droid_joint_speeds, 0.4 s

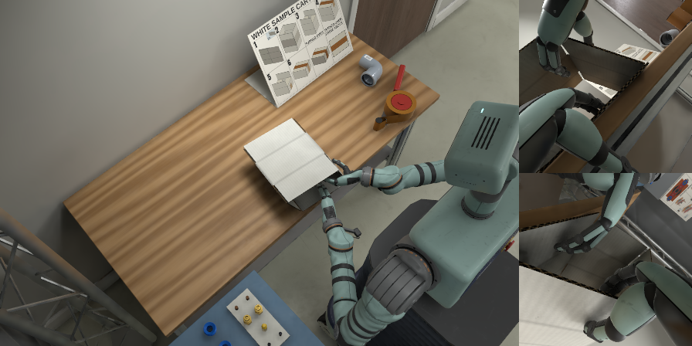R joints 17 27 -52 114 -30 -36 -11, 451 -21 100, 99 -7 -14, 7 100 0, 42, tips 11 12 104, 18 68 105, 4 67 105. L joints 3 18 -43 95 -79 -20 103, 419 27 -25, 64 -32 -70, -62 32 -71, 81, tips 13 11 103, 18 -89 104, 3 -90 105. Torso joints 262. Base. Camera 6 628 1419, 38 -31 -87, -68 -74 -4

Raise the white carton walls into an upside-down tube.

[0.05, -0.21, -0.05, -0.25, -0.19, 0.04, 0.09, 0.51, 0.003, 0.000, 0.003, 0.000, 0.000, 0.000, 0.000, 0.000, 0.000, 0.00, 0.00, 0.00, 0.01, 0.02, 0.00, -0.02, 0.11, 0.000, 0.000, 0.000, 0.000, 0.010, 0.003, 0.000, 0.000, 0.000, -0.001, 0.000, 0.000, 0.000]
